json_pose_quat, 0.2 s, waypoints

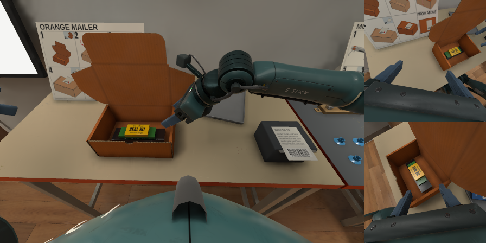R 418 41 128, 22 62 -75, 94 -34 0, 69. L 366 428 212, 55 -39 -74, -57 -82 0, 110. Base. Head 2 47. Camera 109 3 429, 68 2 -73, 3 -100 0
{"right": {"position": [0.418, 0.041, 0.128], "rotation": [0.202, -0.765, -0.539, -0.288], "gripper": 0.069}, "left": {"position": [0.366, 0.428, 0.212], "rotation": [0.111, 0.889, -0.278, 0.346], "gripper": 0.110}, "base": [0.000, 0.000, 0.000], "head": [0.034, 0.819]}

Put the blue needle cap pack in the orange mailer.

{"right": {"position": [0.472, -0.030, 0.109], "rotation": [0.185, -0.794, -0.499, -0.293], "gripper": 0.087}, "left": {"position": [0.366, 0.428, 0.213], "rotation": [0.108, 0.887, -0.278, 0.353]}}
